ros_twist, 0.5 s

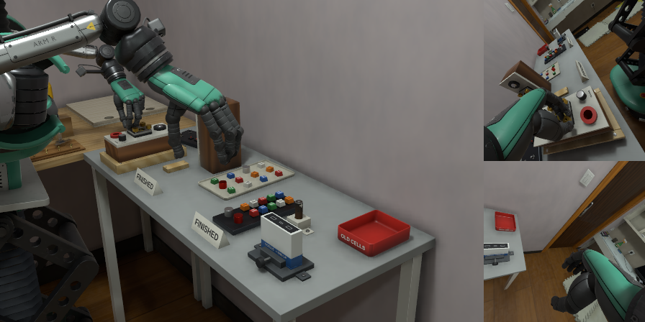R 261 -479 343, 1 -1 -100, 77 -63 1, 60, tips 15 9 124, 21 84 125, 4 84 125, -12 85 122, -27 87 109. L 391 384 114, 0 0 -100, -32 95 0, 8, tips 18 -36 124, 24 -58 125, 6 -59 125, -10 -40 61, -21 -40 55. Base. Camera -43 -1186 645, 43 82 -39, 88 -47 -3

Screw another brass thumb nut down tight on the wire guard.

right_twist: {linear: {x: 0.000, y: 0.000, z: 0.000}, angular: {x: 0.00, y: 0.00, z: 0.00}}
right_gripper: {position: 0.060}
right_thumb: {thumb_x: 0.000, thumb_y: 0.000, thumb_z: 0.000}
right_index: {index_x: 0.000, index_y: 0.000, index_z: 0.000}
right_middle: {middle_x: 0.000, middle_y: 0.000, middle_z: 0.000}
right_ring: {ring_x: 0.000, ring_y: 0.000, ring_z: 0.000}
right_little: {little_x: 0.000, little_y: 0.000, little_z: 0.000}
left_twist: {linear: {x: 0.000, y: 0.002, z: 0.001}, angular: {x: 0.00, y: -0.01, z: -0.88}}
left_gripper: {position: 0.000}
left_thumb: {thumb_x: -0.003, thumb_y: -0.009, thumb_z: -0.005}
left_index: {index_x: -0.001, index_y: 0.004, index_z: -0.003}
left_middle: {middle_x: 0.001, middle_y: 0.004, middle_z: -0.001}
left_ring: {ring_x: 0.000, ring_y: -0.001, ring_z: -0.008}
left_little: {little_x: -0.002, little_y: -0.001, little_z: -0.005}
cmd_vel: {linear: {x: 0.000, y: 0.000}, angular: {z: 0.000}}
